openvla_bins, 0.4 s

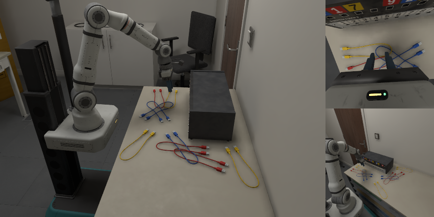R 43 -114 1447, 19 85 48, -14 51 -85, 30. Base. Camera 745, -1 -86 -51

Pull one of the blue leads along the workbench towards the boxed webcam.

124 151 162 133 113 154 69 128 128 128
